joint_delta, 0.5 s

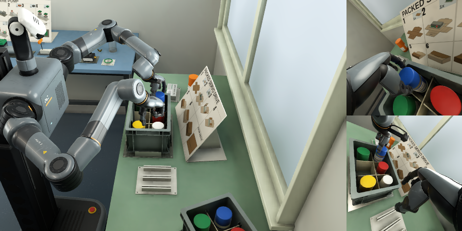R joints 67 57 -47 124 75 -73 31, 523 -15 1101, 0 1 -100, 68 74 0, 38, tips 17 9 124, 27 84 125, 6 44 75, -13 40 66. L joints 81 79 -72 111 -114 102 -71, 518 271 1028, 0 1 -100, -45 -89 -1, 31, tips 16 -14 124, 26 -78 125, 6 -45 63, -14 -43 56. Torso joints 648. Base. Camera 650 -1011 1894, -3 79 -61, 100 7 4

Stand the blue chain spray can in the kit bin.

Rt500500500i500500500m500500500r500500499 L461481478502463466533485t505477496i498522495m500500500r500500500 B500500500
